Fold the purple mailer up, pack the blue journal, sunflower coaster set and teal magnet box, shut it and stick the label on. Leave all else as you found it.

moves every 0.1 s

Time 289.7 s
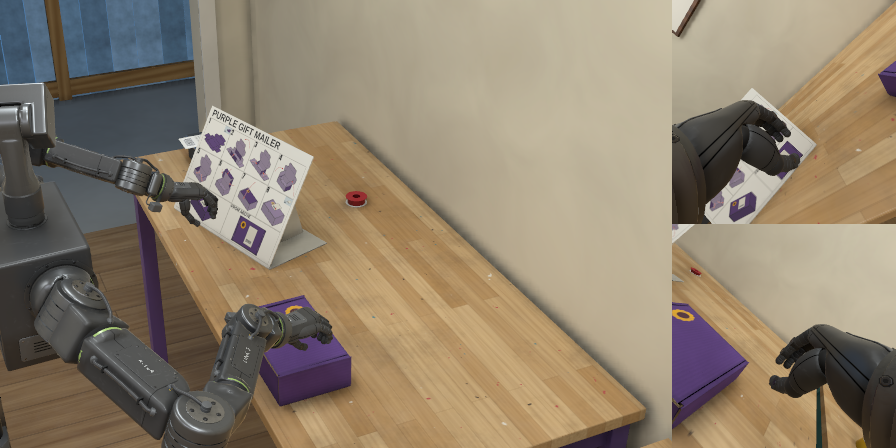C529 R486781636525591532569460560017t513524604i518553605m503556605r490554602l477556592e448745532 L419781757529595515415532459026t513479604i518441605m503439605r490439602l477437592e314729748

Rt500503500m500496500 L468492527
Rt500506498i500496499
R500499498t500502500i499500500
Ri500501500 L498499500
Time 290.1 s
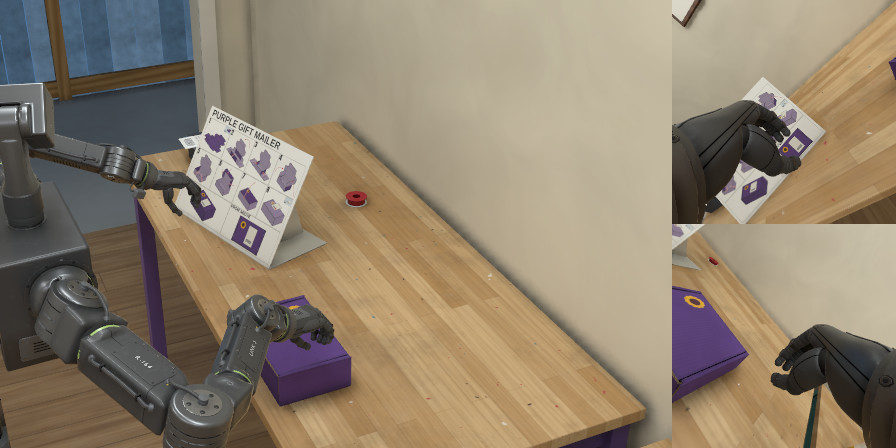C529 R487779633523594525565466568010t513528604i518550605m503552605r490552602l477554592e448742532 L411779763528595513415531458030t512482604i518440605m503439606r490439602l477437592e307724744

hold
hold
hold
hold
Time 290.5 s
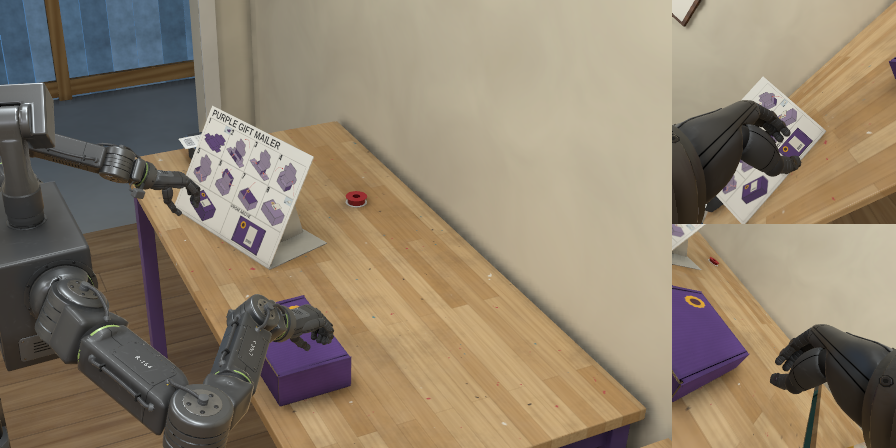C529 R487779633523594525565466568012t513527605i518552605m503552605r490552602l477554592e448742532 L411779763528595513415531458030t512482604i518440605m503439606r490439602l477437592e307724744

R500500499 L500500498
hold
R500500498
hold
hold
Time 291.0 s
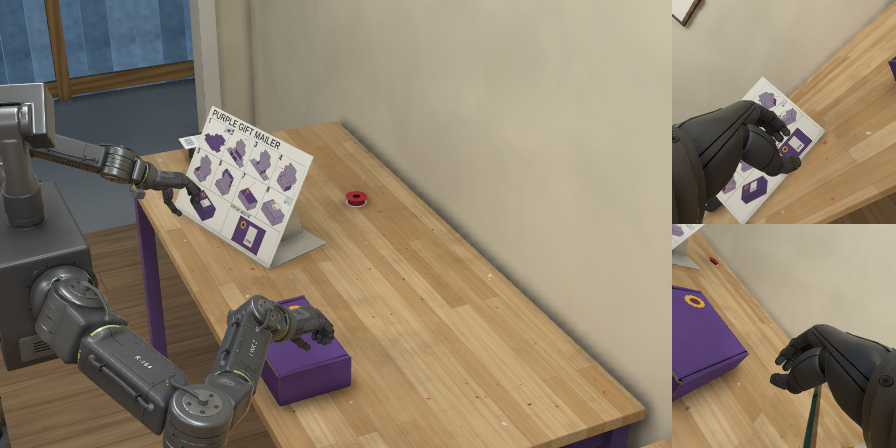C529 R487779633523594525565466568012t513527605i518552605m503552605r490552602l477554592e448742532 L411779763528595513415531458030t512482604i518440605m503439606r490439602l477437592e307724744

hold
hold
B500503500
B501509500
B501516499
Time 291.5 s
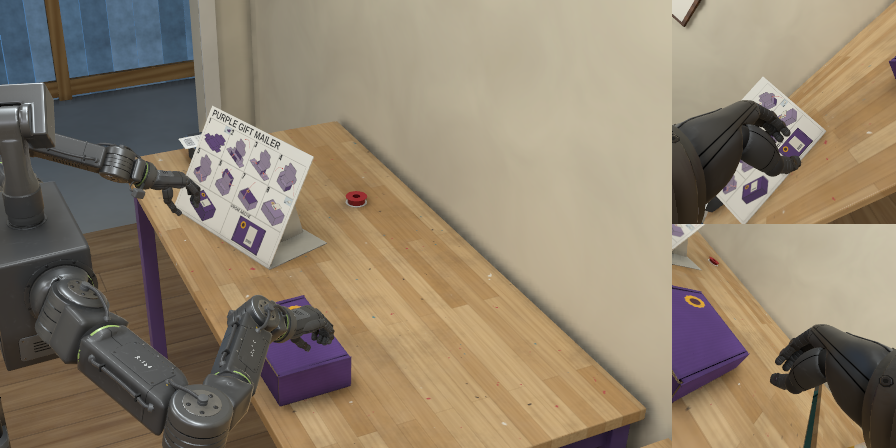C529 R487779634523594525565466568012t513527605i518552605m503552605r490552602l477554592e447742533 L411779764528595514415531458030t512482604i518440605m503439606r490439602l477437592e306724745

B501523499
B502529499
B502535499
B502541499
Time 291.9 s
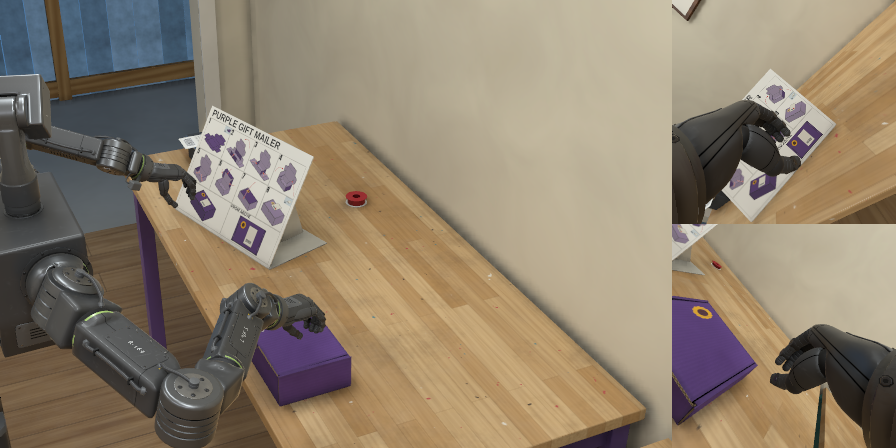C529 R483779643523594525565466568012t513527605i518552605m503552605r490552602l477554592e443742543 L407779773528595513414531458030t512482604i518440605m503439606r490439602l477437592e302724756

B503547499
B504552499
B504556498
B503560498
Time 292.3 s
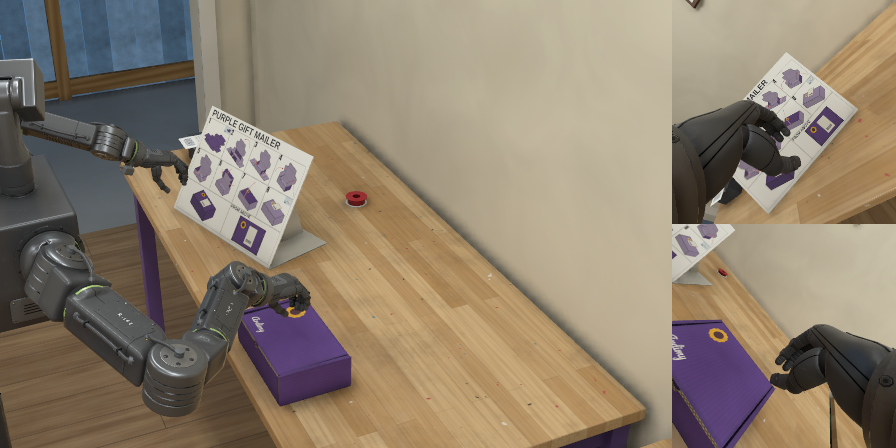C529 R474779664523594525566466567012t513527605i518552605m503552605r490552602l477554592e434742563 L399779794528595513414531459030t512482604i518440605m503439606r490439602l477437592e295724776

B504564498
B504567498
B504568498
B504570498
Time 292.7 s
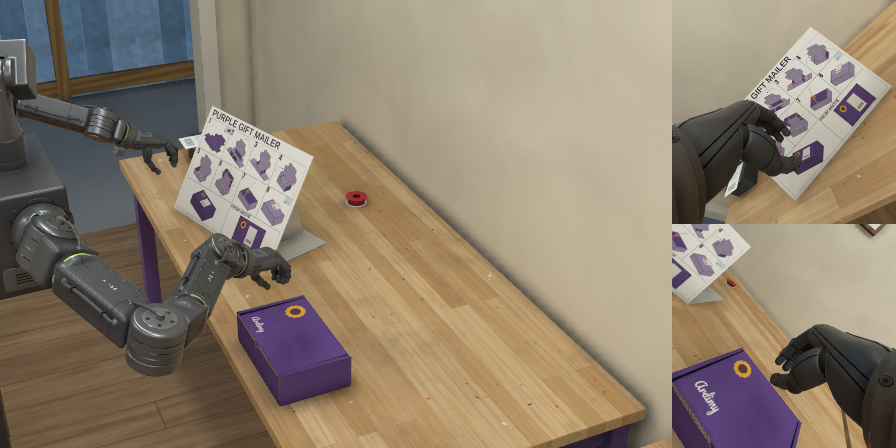C529 R464779688524594524566466567012t513527605i518552605m503552605r490552602l477554592e423742588 L389779819528595513414531459030t512482604i518440605m503439606r490439602l477437592e285724802

B505571498
B505572498
B504571498
B504570498
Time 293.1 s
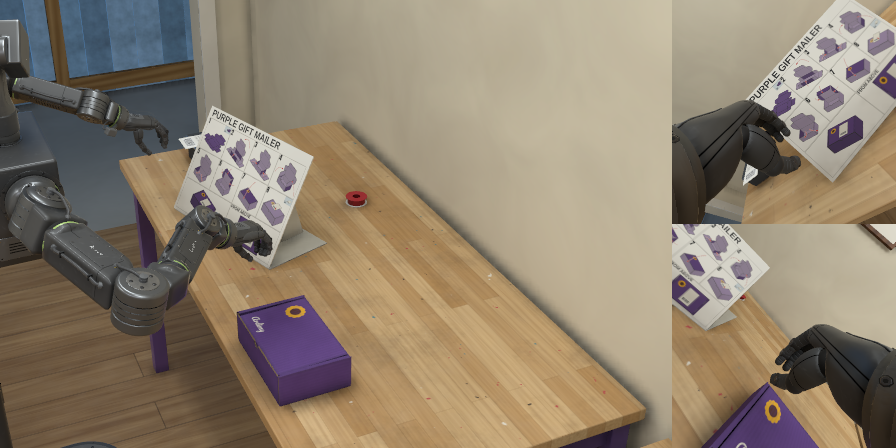C529 R454779712524594524566466567012t513527605i518552605m503552605r490552602l477554592e411742615 L381779844528595513414531460030t512482604i518440605m503439606r490439602l477437592e274724830

B504568498
B504566498
B504564498
B504560498
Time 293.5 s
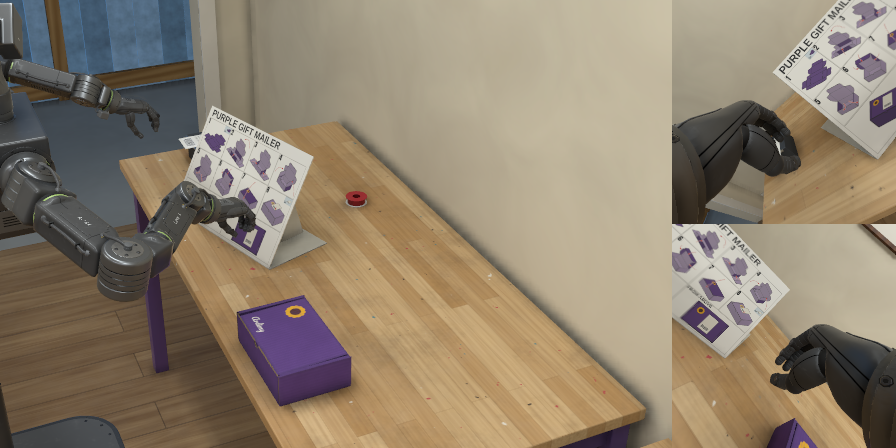C529 R442779741524594524567466566012t513527605i518552605m503552605r490552602l477554592e401742641 L370779873528595513414531460030t512482604i518440605m503439606r490439602l477437592e265724856

B504556498
B503551499
B503546499
B502540499
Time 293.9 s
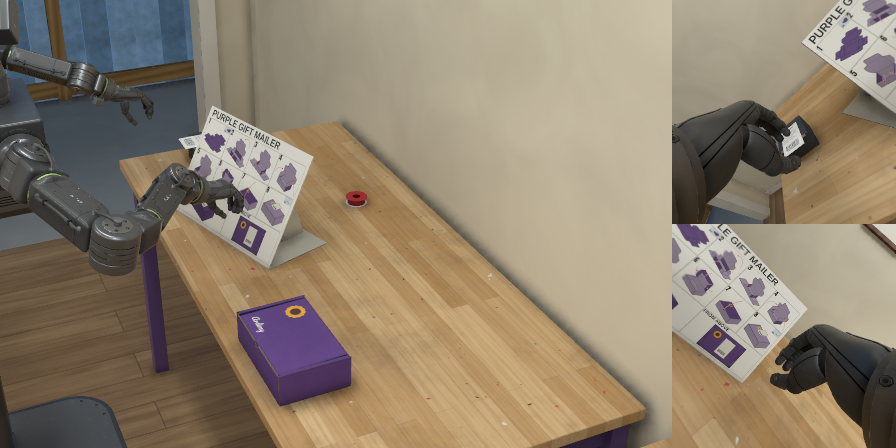C529 R434779761524594524567466566012t513527605i518552605m503552605r490552602l477554592e392742661 L362780893528595512413531461030t512482604i518440605m503439606r490439602l477437592e257724877

B502535499
B502529499
B502522499
B501515499
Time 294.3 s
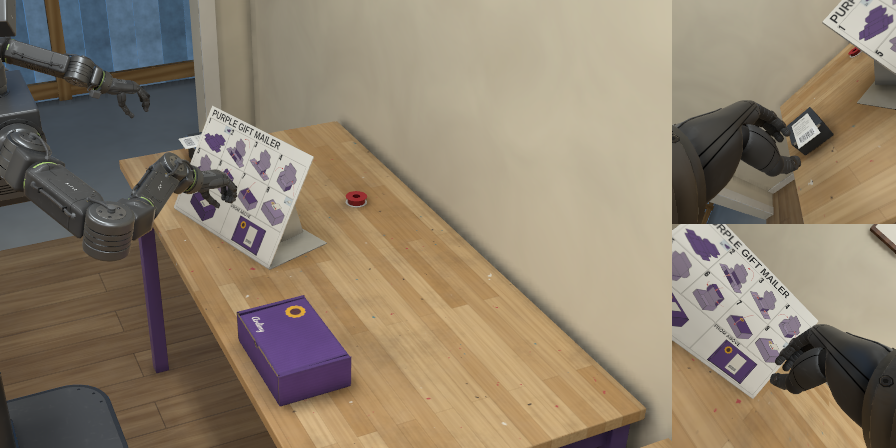C529 R430779772524594524567466566012t513527605i518552605m503552605r490552602l477554592e387742672 L358779904528595512413531461030t512482604i518440605m503439606r490439602l477437592e253724889

B500508500
hold
hold
hold
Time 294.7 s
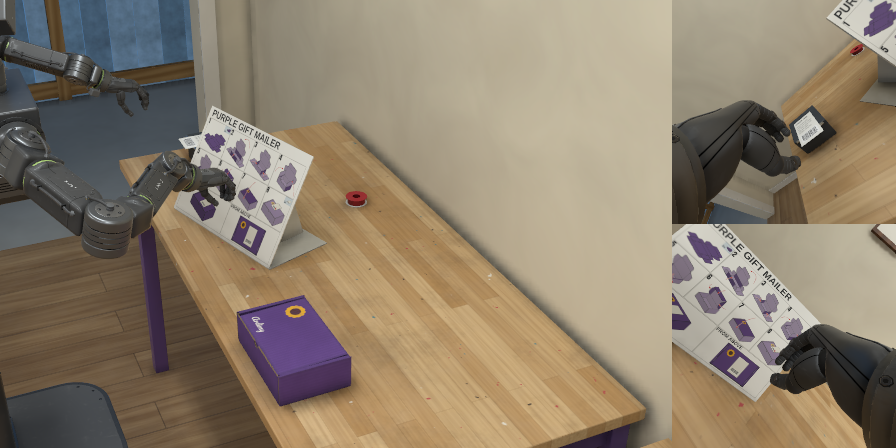C529 R429779774524594524567466566012t513527605i518552605m503552605r490552602l477554592e387742674 L357779906528595512413531461030t512482604i518440605m503439606r490439602l477437592e253724891

hold
hold
hold
hold
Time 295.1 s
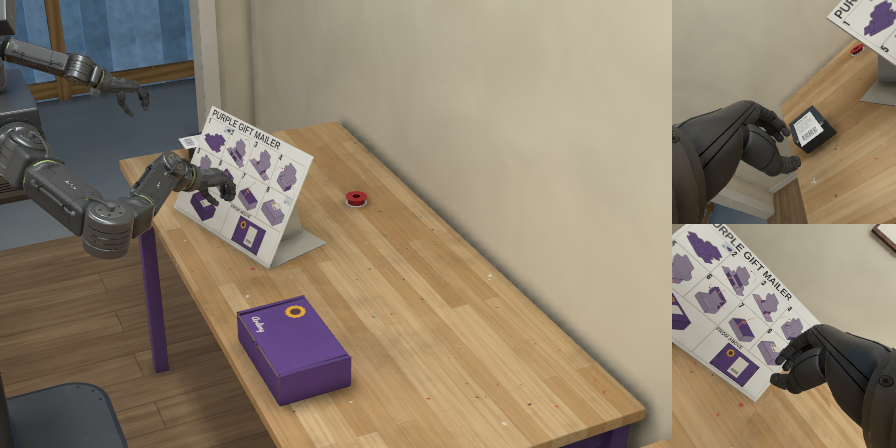C529 R429779774524594524567466566012t513527605i518552605m503552605r490552602l477554592e387742674 L358779906528595512413531461030t512482604i518440605m503439606r490439602l477437592e253724891

hold
L503510502504500492500
L506521504507499485500
L508532505509500479500
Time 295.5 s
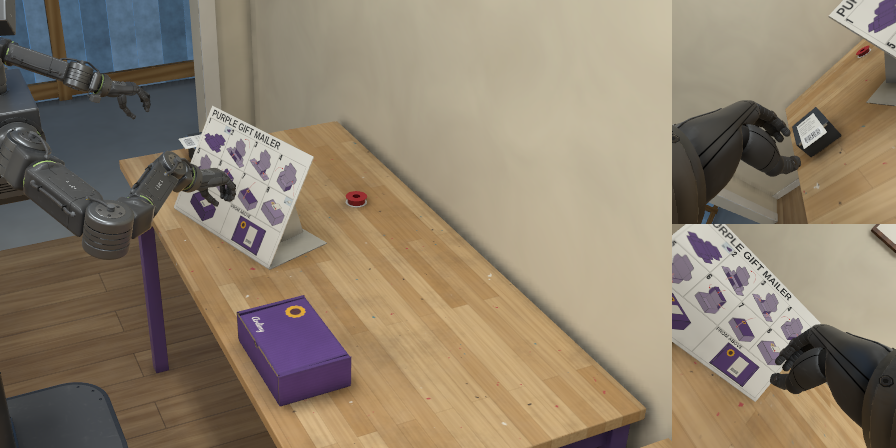C529 R429779774524594524567466566012t513527605i518552605m503552605r490552602l477554592e387742674 L358781907533593516416537461030t512482604i518440605m503439606r490439602l477437592e253725891

L511537504510500476500
L514540504511501474500
L518540504511502473500
L522540504511503473500
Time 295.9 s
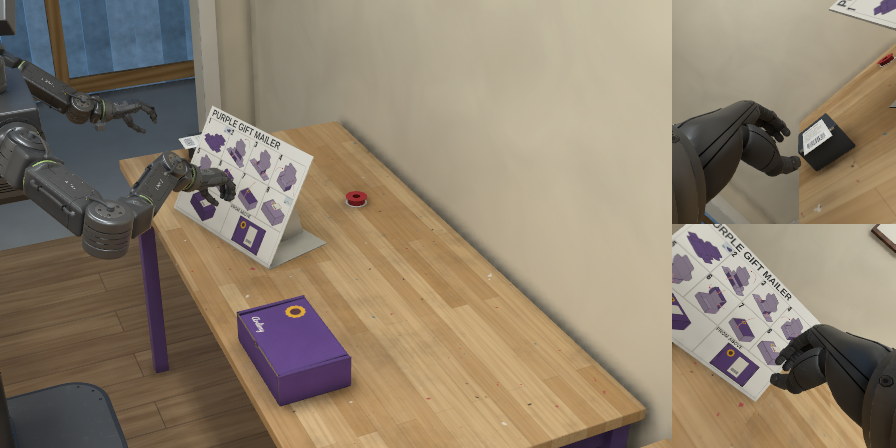C529 R429779774524594524567466566012t513527605i518552605m503552605r490552602l477554592e387742674 L363793911554580527428561466030t512482604i518440605m503439606r490439602l477437592e259732894

L524537504510504475500
L526536505509503478500e556534509
L528533506507502482500
L530530508506501486500
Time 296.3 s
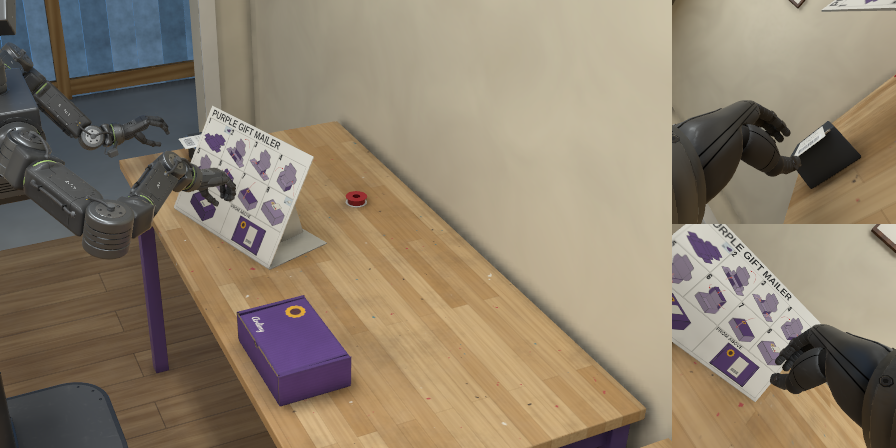C529 R429779774524594524567466566012t513527605i518552605m503552605r490552602l477554592e387742674 L373805914574559533446581476030t512482604i518440605m503439606r490439602l477437592e275742898

L531524510504501490500
L531517511503500494500
L530511511
L527505511t500499500m500502500r500502500
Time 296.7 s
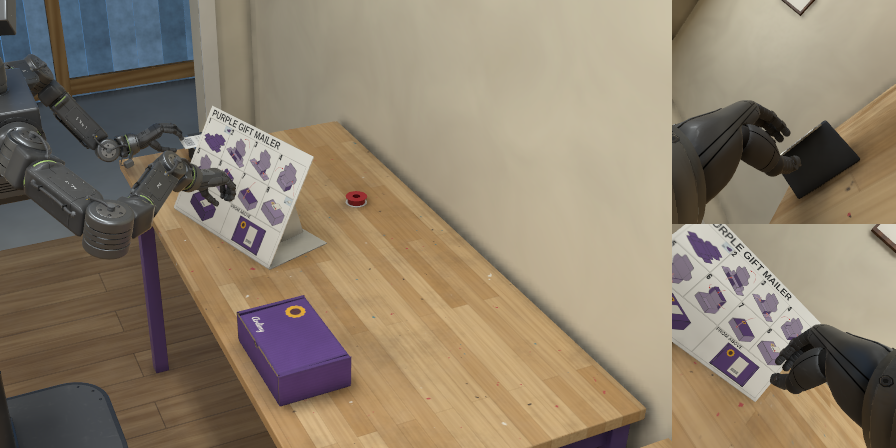C529 R429779774524594524567466566012t513527605i518552605m503552605r490552602l477554592e387742674 L382811918578553534451585479030t512482604i518440605m503439606r490439602l477437592e288751897

L520502509t500495500i500504500m500506500r500506500l500504500
hold
L505499502t500495500i500504500m500506499r500506500l500504500
Lt500496500i500504500m500506499r500506500l500505500
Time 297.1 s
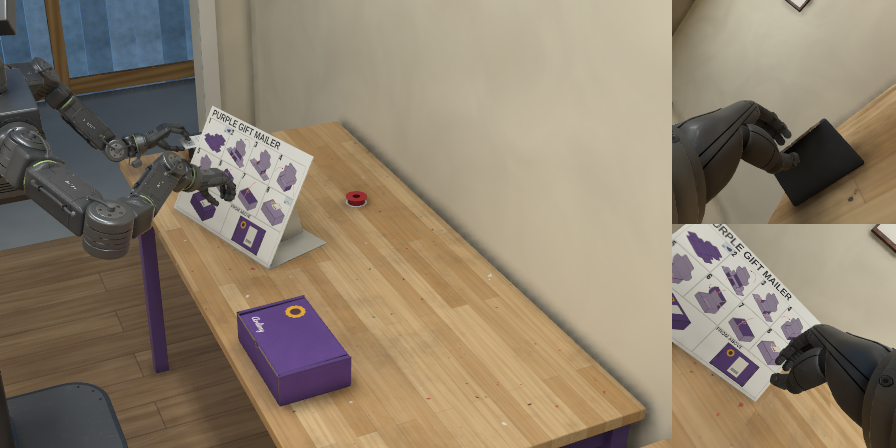C529 R429779774524594524567466566012t513527605i518552605m503552605r490552602l477554592e387742674 L386812919578553534451585479020t513477604i518444605m503446605r490445602l477441592e292753896

Lt500496500i500504500m500505500r500506500l500505500
L500499500t500496500i500504500m500504500r500506500l500505500
Lt500496500i500504500m500504500r500506500l500506500
Lt500496500i500504500m500505500r500506500l500506500
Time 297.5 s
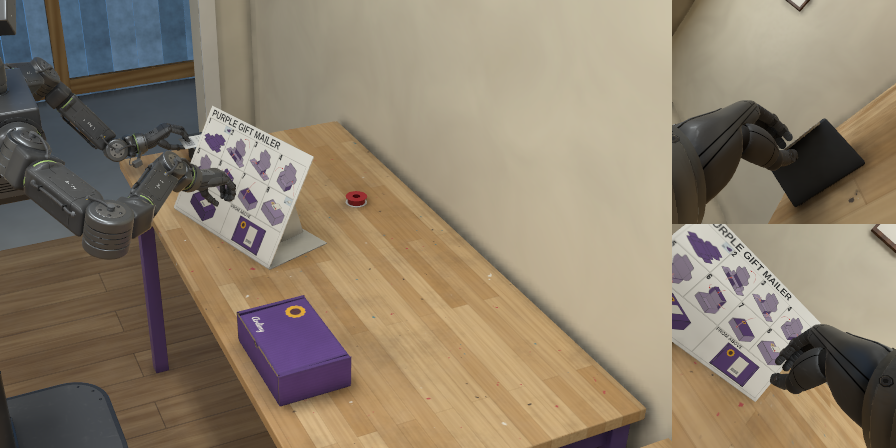C529 R429779774524594524567466566012t513527605i518552605m503552605r490552602l477554592e387742674 L386812920577553534451585479011t513473604i518448605m503451605r490452603l477447592e292753896

Lt500496500i500504500m500505500r500506499l500506500
Lt500496500i500505500m499500500l500506500
Lt500495500i500505500m500499499r500501499l500506500
Lt500495500i500505500
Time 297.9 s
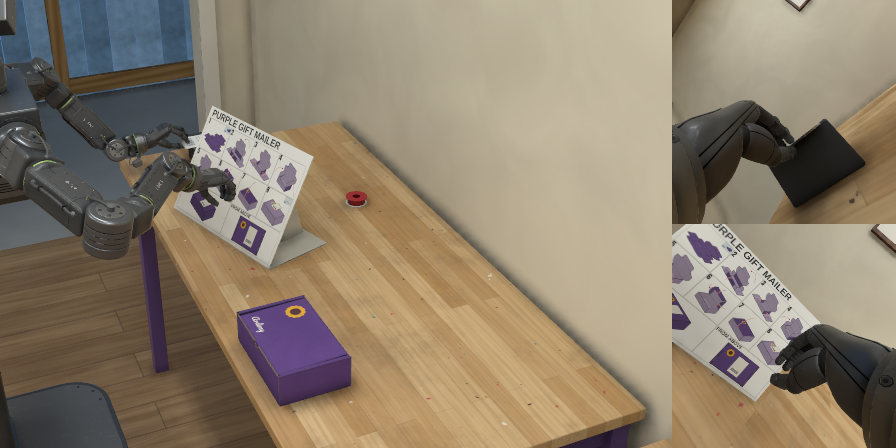C529 R429779774524594524567466566012t513527605i518552605m503552605r490552602l477554592e387742674 L386812920577553534451585479003t513468605i518453606m503452605r489455602l476455592e292753896

Lt500499500m501501500
Lt501493497i500504498m500503499r500502499
Lt501486494i499507496m500505498
Lt502482492i499509495m500505498
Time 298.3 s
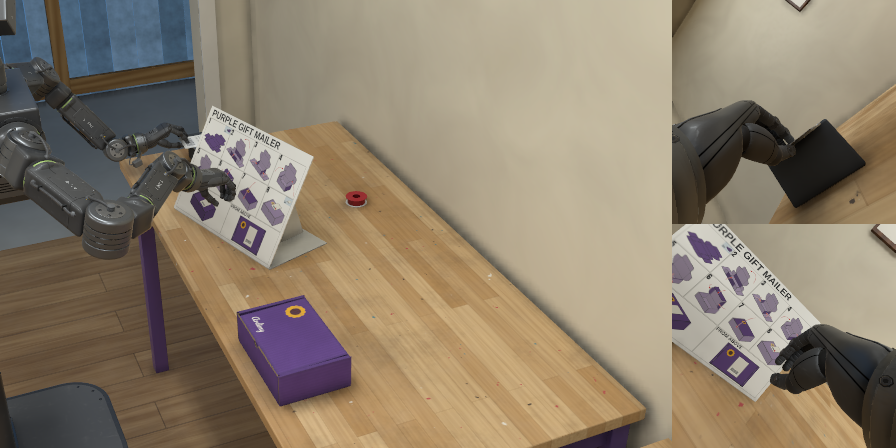C529 R429779774524594524567466566012t513527605i518552605m503552605r490552602l477554592e387742674 L386811920578553535452585479000t513466604i518454605m503453605r489455602l476457592e292753896

Lt502484493r501503499
Lt502487495m501506498
Li499509497
hold
Lt501487495
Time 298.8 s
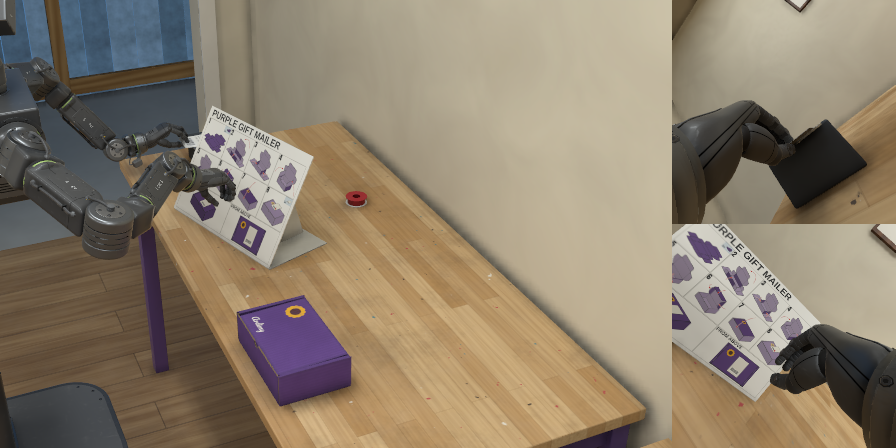C529 R429779774524594524567466566012t513527605i518552605m503552605r490552602l477554592e387742674 L386811920578553535452585479000t513465604i517454605m504453605r490455602l476457592e292753896

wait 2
L499498499
L498493499
L497487498
L494481497i500510496m500506497l501501500
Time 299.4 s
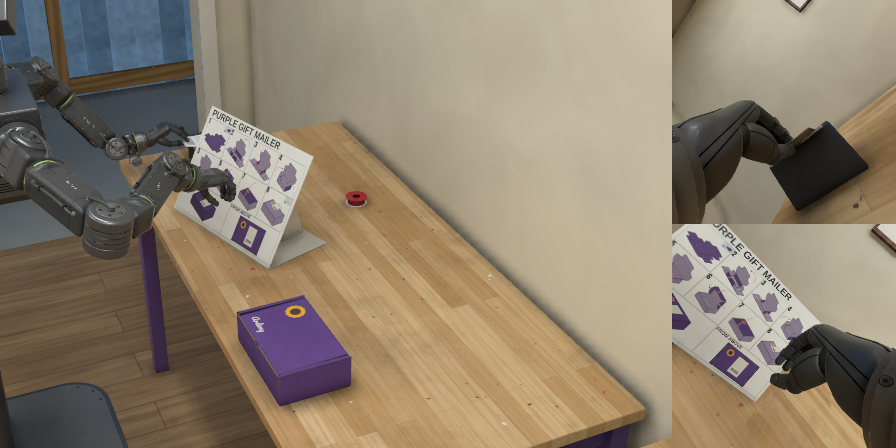C529 R429779774524594524567466566012t513527605i518552605m503552605r490552602l477554592e387742674 L387810920577553535451585479000t513464603i517455605m504454605r490456602l476457592e291752897

L489477495
L485473494
L483471493
L482468492
